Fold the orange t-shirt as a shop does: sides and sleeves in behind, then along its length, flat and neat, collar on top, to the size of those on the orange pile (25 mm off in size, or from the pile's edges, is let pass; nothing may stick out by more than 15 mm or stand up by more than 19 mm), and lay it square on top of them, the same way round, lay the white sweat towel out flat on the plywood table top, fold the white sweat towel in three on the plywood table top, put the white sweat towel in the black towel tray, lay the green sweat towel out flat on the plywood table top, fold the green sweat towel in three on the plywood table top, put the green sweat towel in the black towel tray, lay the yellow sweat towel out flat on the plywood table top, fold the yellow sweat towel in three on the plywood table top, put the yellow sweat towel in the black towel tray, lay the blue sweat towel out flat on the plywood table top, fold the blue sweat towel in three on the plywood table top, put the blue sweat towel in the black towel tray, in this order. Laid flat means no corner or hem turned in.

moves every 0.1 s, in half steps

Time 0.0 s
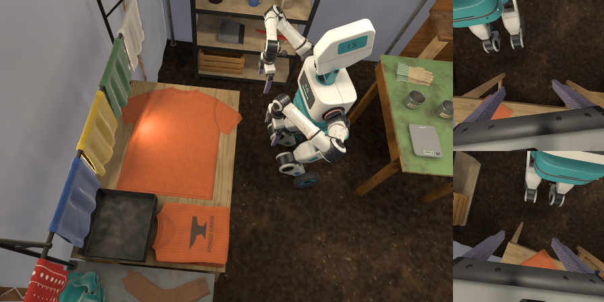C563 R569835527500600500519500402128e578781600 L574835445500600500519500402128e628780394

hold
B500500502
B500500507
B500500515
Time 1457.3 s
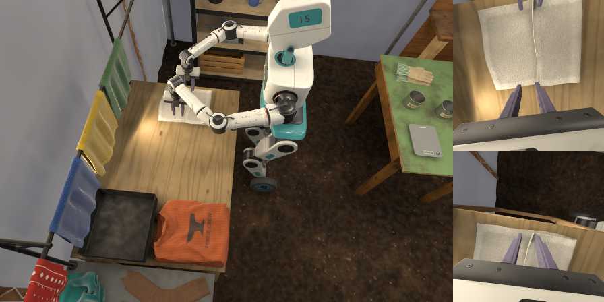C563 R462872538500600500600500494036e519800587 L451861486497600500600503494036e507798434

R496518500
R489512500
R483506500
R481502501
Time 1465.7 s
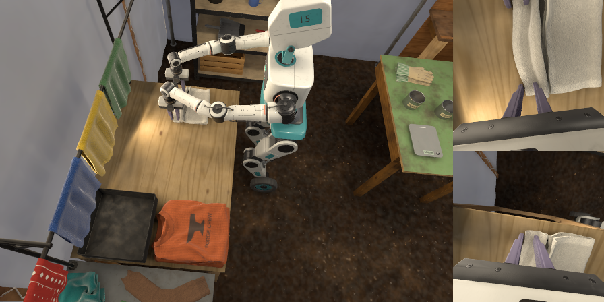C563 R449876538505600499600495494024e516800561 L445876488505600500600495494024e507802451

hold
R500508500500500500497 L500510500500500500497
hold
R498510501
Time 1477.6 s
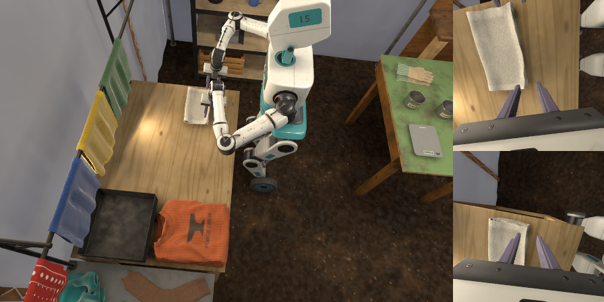C563 R497860534489599500599511495044e527798605 L496860483489599501599511494043e516804410

hold
hold
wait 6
R497504499501500502500 L495506504501500502500
R492510497 L490510508
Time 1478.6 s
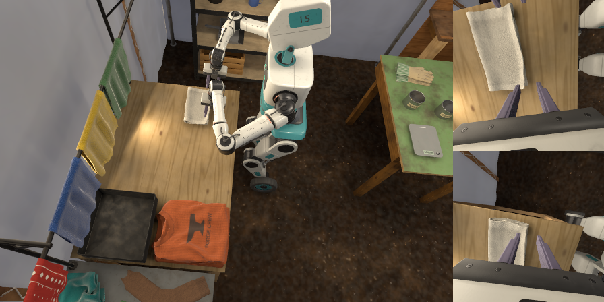C563 R496860534489599501599511495044e526798605 L495860483489599501599511494043e516804410

R490516496500502504500 L489514509499500503500
R489518494 L487518510500498504500
R489520494500500504500 L487522510500498506500
R489522494 L489522509
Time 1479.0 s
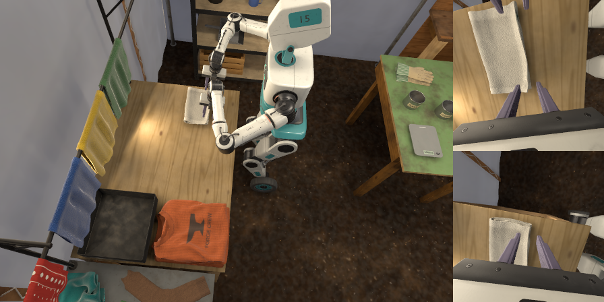C563 R494864533486599501599514494044e526800604 L493864486486599500599514495043e516806412

R490526497502500506500 L490524508500500504500
R490526497500500506500 L490524506500500506500
R493524499500500504500e500502500 L493524503
R494524500e500502500 L494524502
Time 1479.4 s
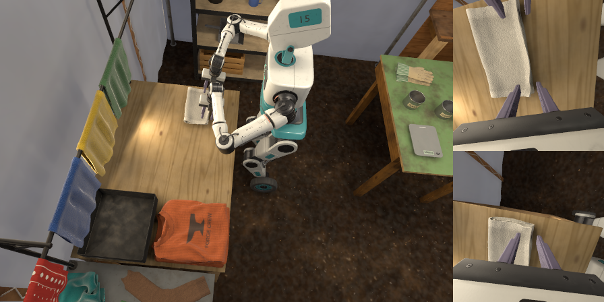C563 R492869532483599501598517494044e526801603 L491869487483598500598517495043e516808413

R496524500501500502500e502510499 L496524501501502502500
R498524501 L497522499
R500520500 L499520498
R499514498 L499516498
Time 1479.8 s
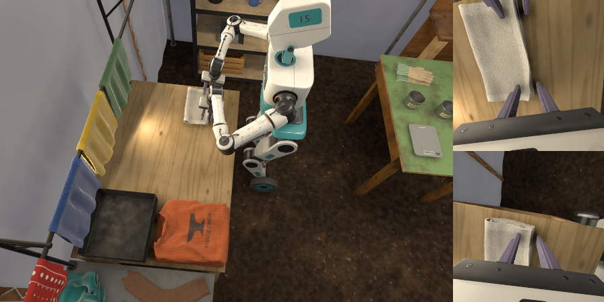C563 R491874532482598502598518494044e526804603 L490874487482598501598518494043e517810413

R500508500 L500510500
R500504500
hold
hold
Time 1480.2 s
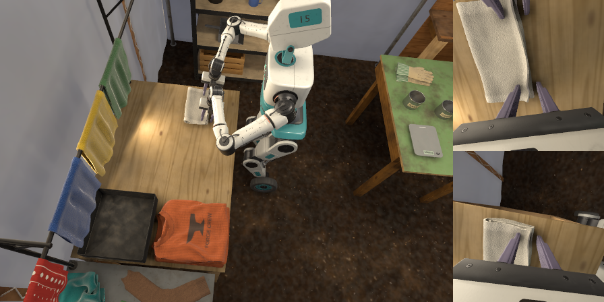C563 R491875532482598502598518494044e526804603 L490875487482598501598518494043e517811413

R500504500497500499496 L500504500501498497496
hold
R496504500499500503500 L497504499501500502500
R494504500500498504500 L496504500500500504500
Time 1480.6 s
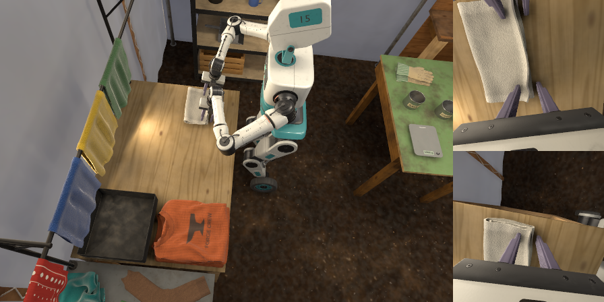C563 R491875532481598501598519494040e527804603 L490875487481598501598519495043e517811412

R492504501500500506496 L491504499500500506500
R492504501500500506500 L489504500501500508500
R491504499501500508496 L487504499500500511500
R487504501500500511500 L489506500500500511496
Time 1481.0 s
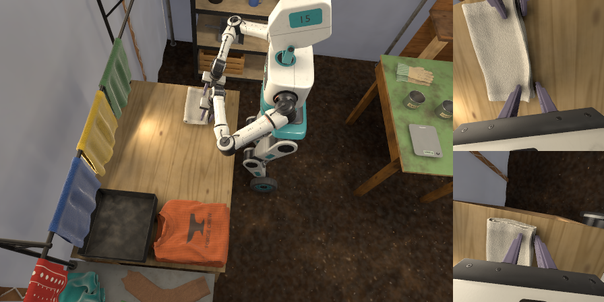C563 R490875532476597501597524495034e527804603 L489875487475597501597525495035e517811412

R489504500500500511496 L489506500500500511500
R487504501501500513500 L490506502501500513496
R491504499501500513496 L487506501501500513500
R489506500499500513500 L489506500501500513496
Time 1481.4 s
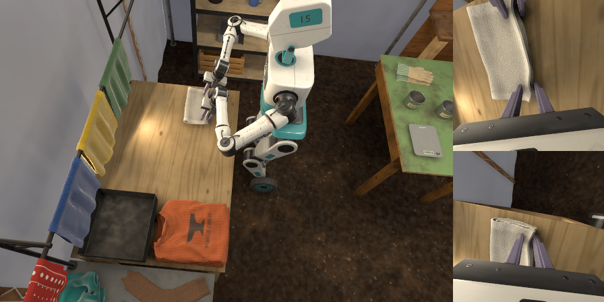C563 R489875532467594502594533495026e527805604 L487874487468595502595532495028e518811411

R492506501501500513496 L487508501502500514500
R489506500501500513500 L492508501501500513496
R491506499500500511496 L492508501501498513500
R489506500500500511500 L492508501502500510496
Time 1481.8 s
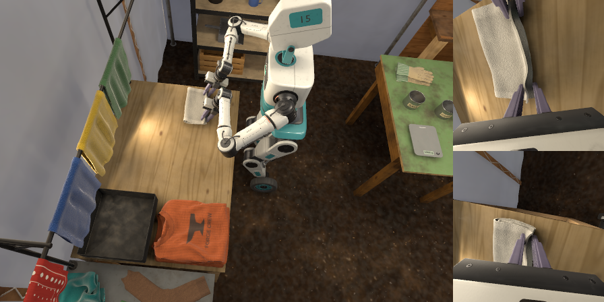C563 R488874532460591502591540495019e528806605 L487874487460591502591540495021e518812411

R494504500499500507496 L492508501500500506500
R494506500 L494508500500500504496
R496504500500500500496
L496506500500500500496
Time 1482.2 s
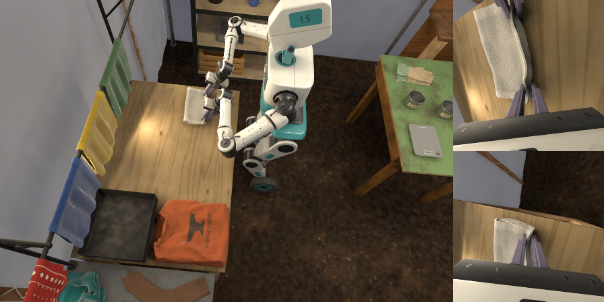C563 R487875532458591502590542495014e528806605 L487874487458591502590542495016e519813411

R498504501500500500497
L496506500500500500496
R498504501500500500497
R498496501 L496498500
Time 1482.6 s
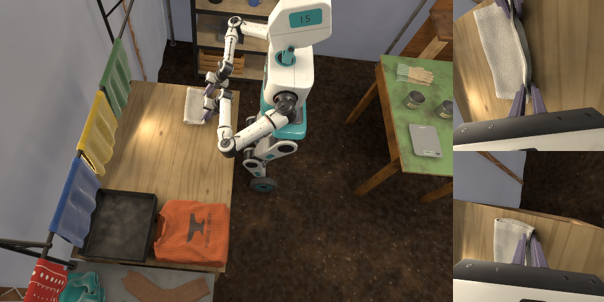C563 R487875532457590502590543495012e528806605 L486874487458591502591542495015e519813411

R498486501500502500497 L491488499501500502500
R499478503501502502500 L489478500501500504496
R501474502501500502497 L492474501
R498470501499500503500 L490472502499500503500
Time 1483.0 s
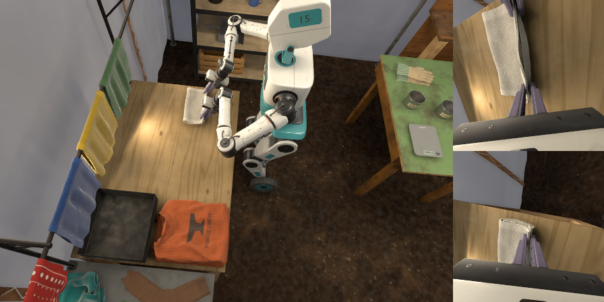C563 R487870533456590502590544495010e528804605 L484870487456590503590544495014e518811410

R496468500497500503500 L486468502500500504500
R492466501497498503500 L486466502
R487464501499498503500 L485466500501498502500
R483464500497498503500 L481464501500498504500
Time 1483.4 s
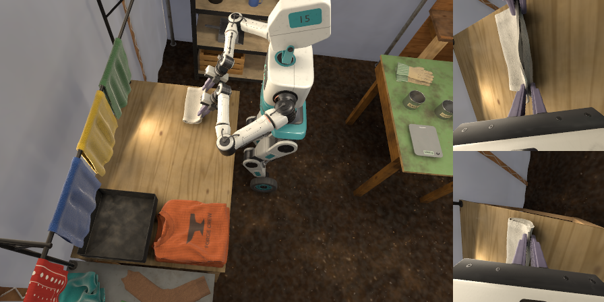C563 R485862533454589500589546495010e528801607 L481862487454589503589546496014e517808411

R481464501497498503500e500478506 L481462501500500504500
R477460503498498505500e499472507 L481460501
R475458502498498505500 L478460500500500504500
R475460502497498503500 L481460501
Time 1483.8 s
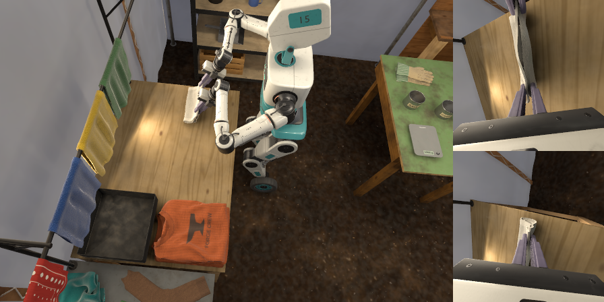C563 R480854533452588498588548495010e528796608 L477854488451587503587549496014e515804411

R479458502497498503500 L484456502500500504500
R483456500498498505500 L486454502500500504500
R486454502496500506500 L489456500500500504500
R489454500496498506500 L489454500502500506500
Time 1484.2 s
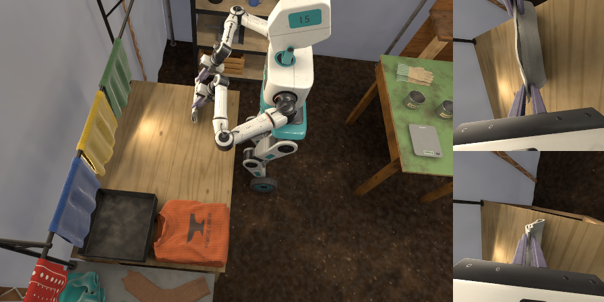C563 R476844533449586495586551494010e528792609 L474844488449586503586551495014e514800412

R492454501498498505500 L489454500500500506500
R490452502498498505500 L491454499500500504500
R490454502498498505500 L492454501500500504500
R492454501496498506500 L491454499500500504500
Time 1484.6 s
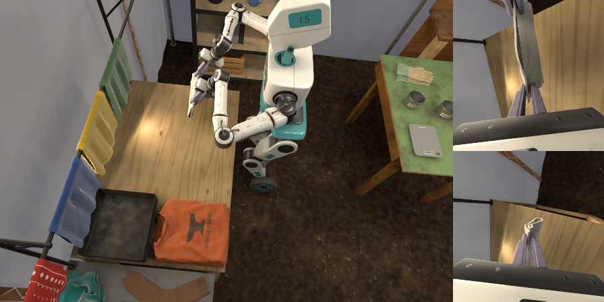C563 R474834534446584492584554495010e529788611 L472834488446584503584555495014e513795413

R493456499496498506500 L491454499500500504500
R493456499498498505500 L494456500500500506500
R494456500498498505500 L494458500
R494458502498498505500 L496458500500500504500
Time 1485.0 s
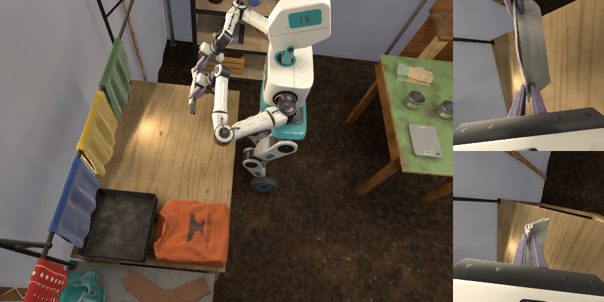C563 R473824533443581489582557495010e530785612 L470824488443582503582557496014e512790413

R494460502498498505500 L496460500500500504500e498468501
R496462501498498505500 L498462501500500504500e501460497
R498464501 L497464499501498504500e502462499
R498468501499500503500 L497468499501500504500
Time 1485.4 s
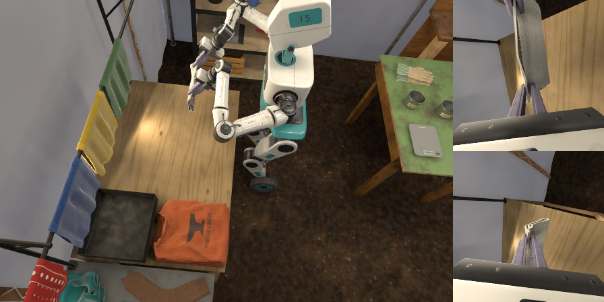C563 R472816534440579488580560495010e531781613 L470816488440580503580560496014e512783413

R497468499500500504500 L497468499
R500470500498498505500 L500470500499500503500
R500474500 L500474500e502476499
R498482501 L498482501499498503500e503476497
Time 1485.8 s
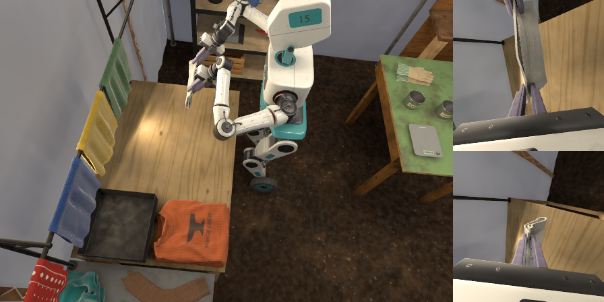C563 R472810534438578486579562495010e531779613 L470810488438579503579562496014e512779414

Le500492500
hold
hold
hold
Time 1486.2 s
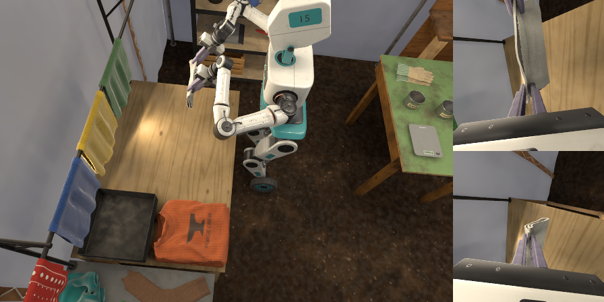C563 R472810534439578486579561495010e531778613 L469810488438579503578562496014e513778414

hold
hold
hold
hold
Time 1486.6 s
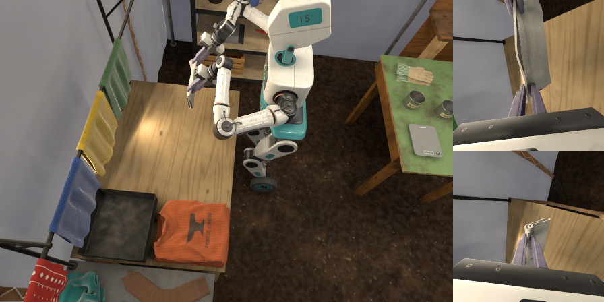C563 R472810534439578486579561495010e531778613 L469810488438579503578562496014e513778414

hold
hold
hold
B495500500
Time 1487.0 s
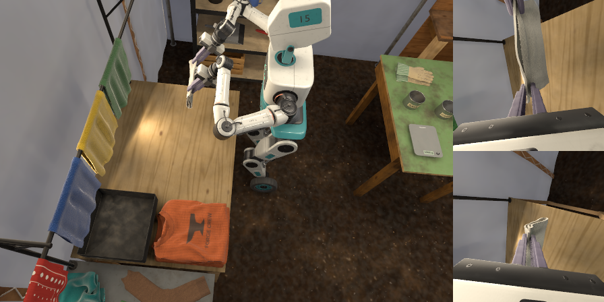C563 R472810534439578486579561495010e531778613 L469810488438579503578562496014e512778414

B482500500
R504498500 B466500500
B454500501
B450500501
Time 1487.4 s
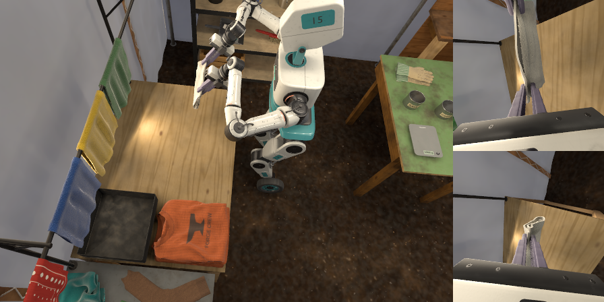C563 R488810532439578486579561495010e544778612 L485810487438579503578562496014e525778413

B454500501
B466500500
B483500500
B496500502
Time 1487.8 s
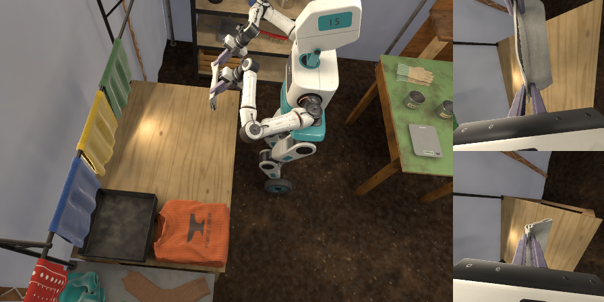C563 R501809531438577486579562495010e559778610 L498809485438578503578562496014e541778411

B501500508
B500500515
L504498499 B498500523
R501498497 B496500530
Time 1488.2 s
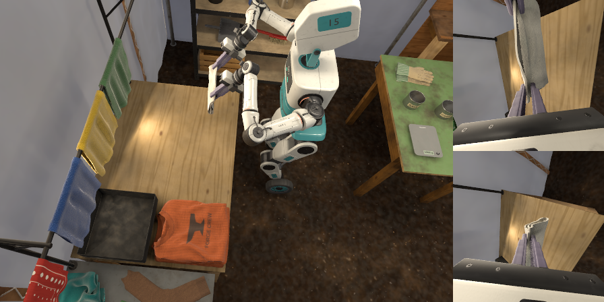C563 R499810524439578483579561500010e554778607 L499810479438579499579562500014e545778408

L501500497 B495500537
B494500543
L501500497 B493500549
B492499555
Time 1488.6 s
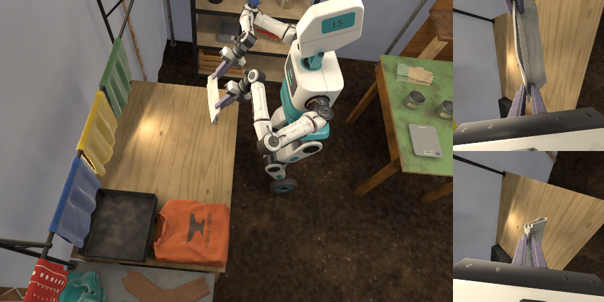C563 R500810506442578475578561510010e544778597 L506810461439579491578562511014e560778398

B492499560
R500500500 B492499565
B491500569
B491500573
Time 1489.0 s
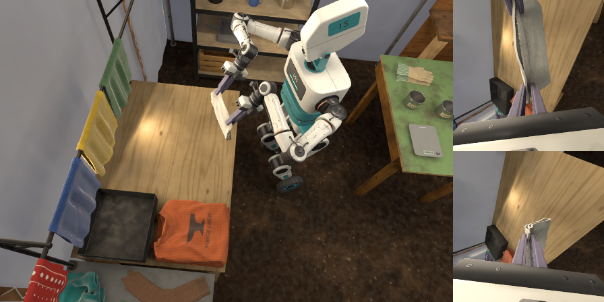C563 R505810480449578464575561526010e531778579 L521810437442579479574562527014e585778387

B490499577
R502500499 B490499580
B489499581
L501500497 B489499583
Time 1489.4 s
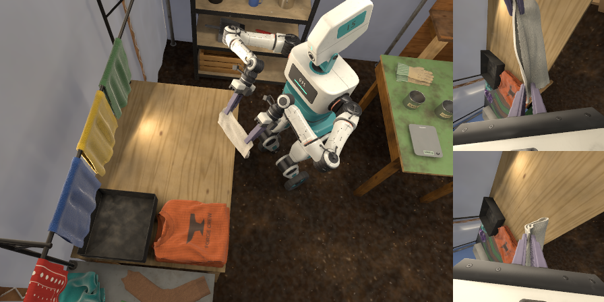C563 R519810452459578453566561543010e520778554 L544810414449579466565562544014e619778380

B489499584
B490499584
B490499583
R498498501500498500497 L500500500500500500497 B489500582
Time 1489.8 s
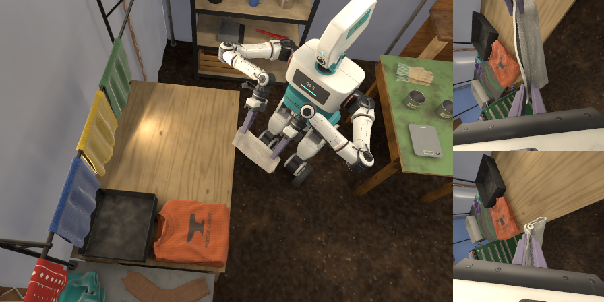C563 R540810426472578444553561559010e515778525 L574810396459579454552562559013e655778382

L501498502500500500497 B489500581
L503498501500500500497 B490499579
L500500500500498500497 B490499575
L499500498499498498497 B491499571
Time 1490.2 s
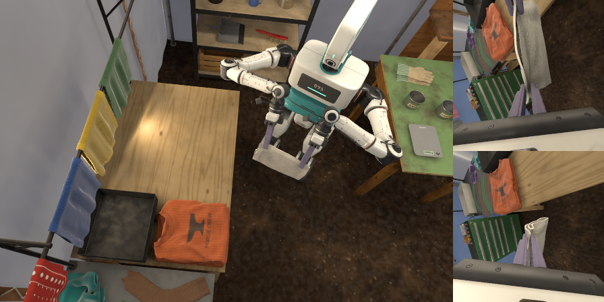C563 R565810408487578439537561570007e518778498 L605810387471579445536562570013e687778392

L500500500499500498497 B491499568
L500500500500500500497 B492500564
L500500500500500500497 B493500558
L500500500500500500497 B494500552
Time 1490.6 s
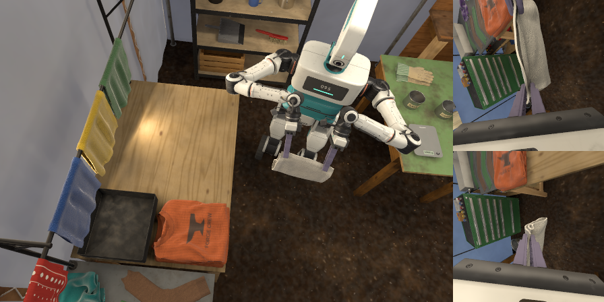C563 R587809398498578437524561575007e524778477 L631810384481578441523562575010e711778406

B494500546
R496500501 B494500540
B495499534
L500500500500500500497 B497499527
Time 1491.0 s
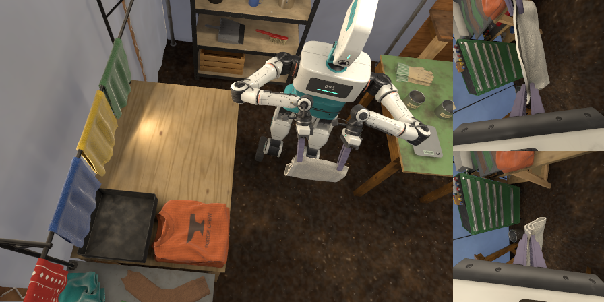C563 R602809394506578437515561578007e530778464 L646810386488578439514562577008e725778417

B498500520
R498502501500502500500 L499500498 B498501512
B499500505
B504500501
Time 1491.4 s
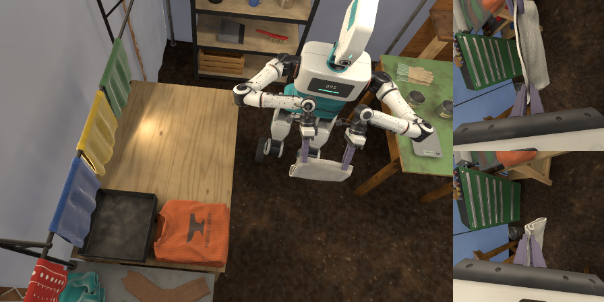C563 R606810394507578437513561578007e533779460 L651810386490578439512562577008e729778421

B513500500
B522500500
B531500499
R497500499 B540500499
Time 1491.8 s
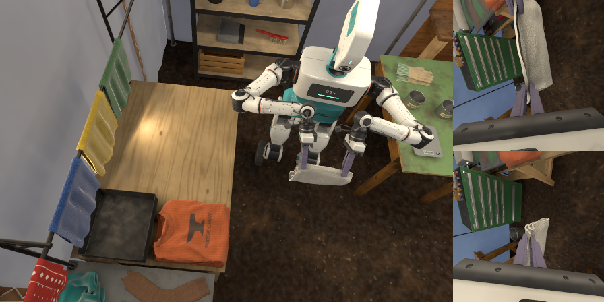C563 R603810383507578437513561578007e531779452 L648809376490578439512562577008e727778413

B547500499
B554500500
B559500500
B564500499
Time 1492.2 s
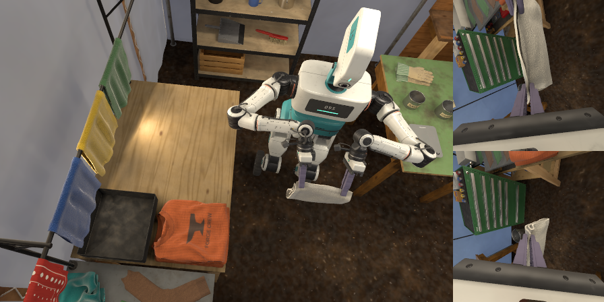C563 R599809360507578437513561578007e527778430 L644810352490578439512562577008e723778390

B566500499
B568500499
L500500500 B569500499
B568500499
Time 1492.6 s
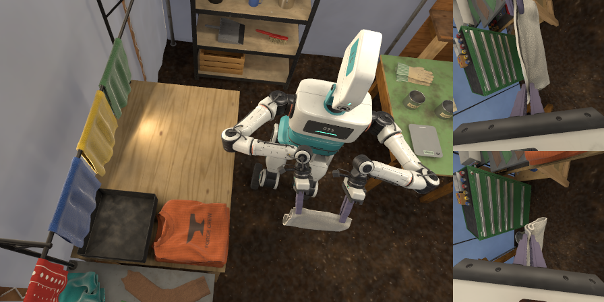C563 R593810330507578438514561578007e521778401 L637810322490578439512562577008e717778361

B565500499
B562500499
B557500499
B551500499
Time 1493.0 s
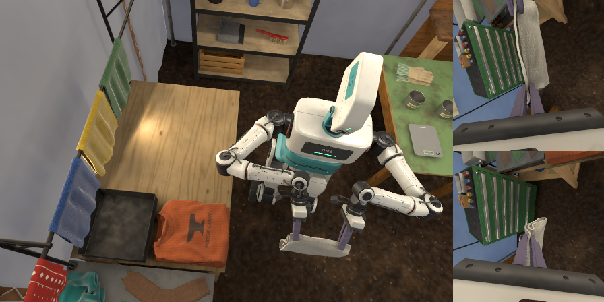C563 R587810304507578438514561578007e516778374 L632810296489579439513562578008e712778334

B544500500
B537500500
B528500500
B519500499
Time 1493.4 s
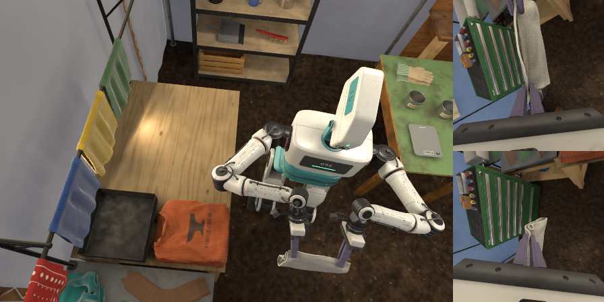C563 R584810290507578438514561578007e512778358 L629810282489579439513562578008e708778317

B509500500
B503500498
B501500492
B503500484
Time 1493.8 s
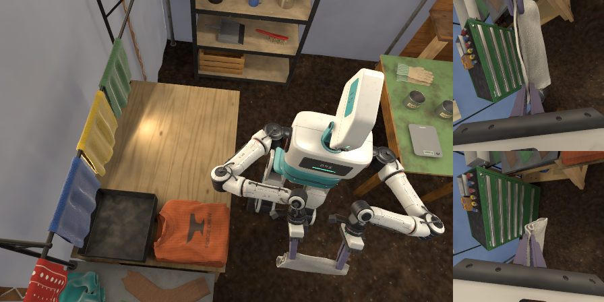C563 R582809289506578437515561578007e511778357 L627810280488578439514562577008e707778314

B506500477
R497500499 B508499470
B510499462
L498500501 B511500455
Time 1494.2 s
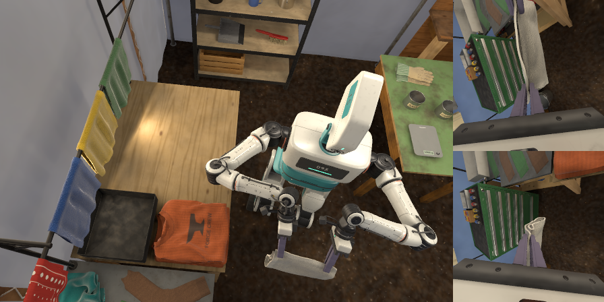C563 R569809291499578437523561576007e506778364 L612810278482578440521562575008e697778304

B513500449
R498500501 B514499443
L498500501 B515499437
B516499432
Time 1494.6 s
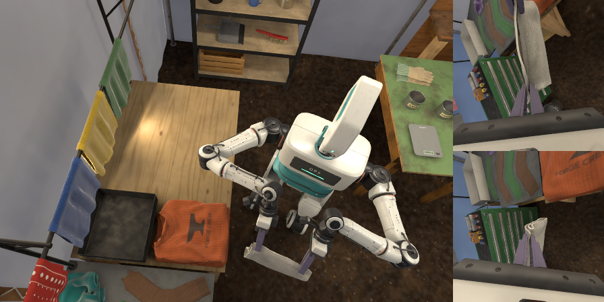C563 R546810297488578438536561570007e498778380 L586810276472578445534562571008e676778288

L500500500499502498500 B518499428
B519499425
B519499422
B519498420
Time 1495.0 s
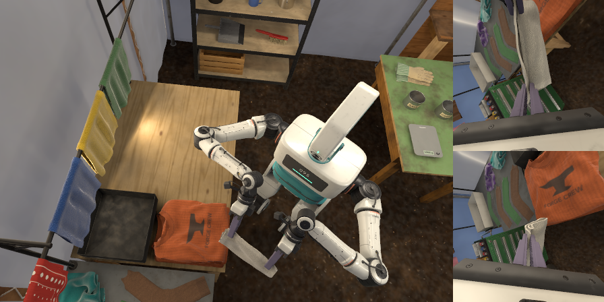C563 R519810311474578443551561560007e491779402 L554810281460579453550562560008e644778273

R499500503 B520498418
B520498417
B520499417
B520499417
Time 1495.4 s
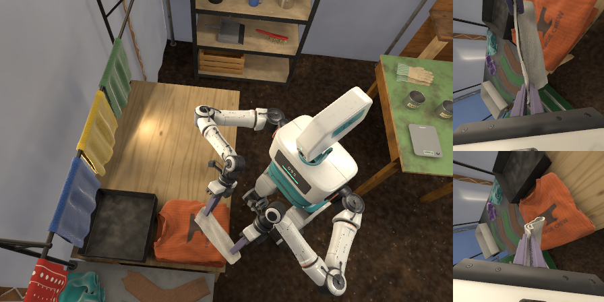C563 R494810333461578451564561546007e490779429 L521810296450579464564562546008e606778265

L501498502500500500500 B520499419
B519498421
L500500500 B518498424
B518499427
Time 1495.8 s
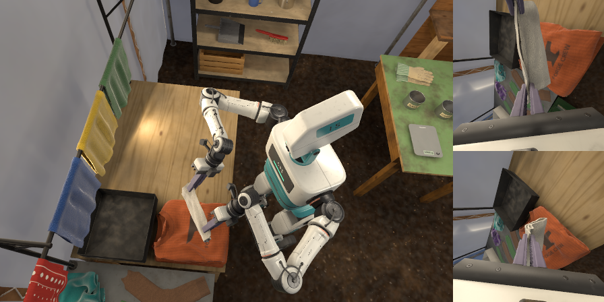C563 R477810359450578461573561529007e496779453 L493810316443579477573562530008e568778266

B517499431
B516499436
R500500500 B514499442
L502498499 B512500447
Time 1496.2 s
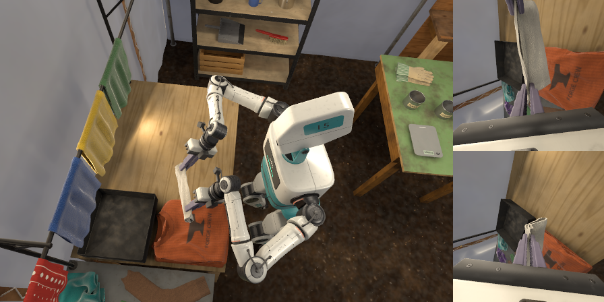C563 R467810382444578471578561515007e504779471 L476810337440579488577562515008e538778274

B511500453
B510500460
R500500500 B508499468
L501500497 B506499475
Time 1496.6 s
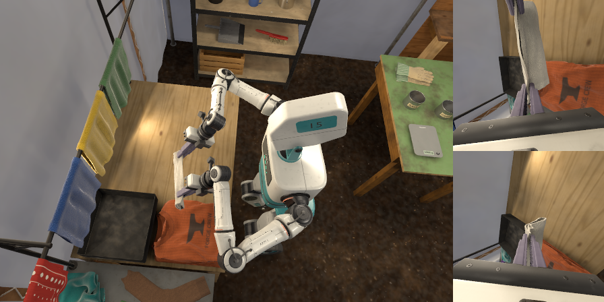C563 R464810396441578478579561506007e511779482 L467810351439579495578562507008e521778282

R502498499 B504500482
R501498497 L501500497500500500500 B503501489
B504500496
B514500500
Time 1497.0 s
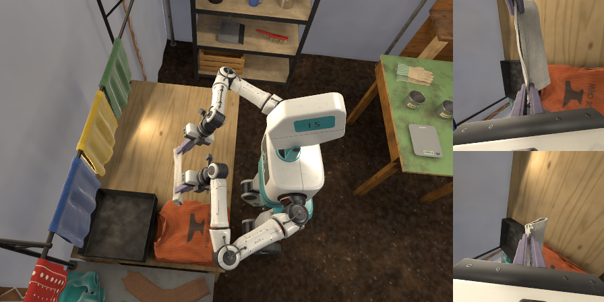C563 R463809399440578480579561504007e513778484 L465809354438579497578562505008e516778284

B527500501
R494504500 B535500500
B531500500
B517500500
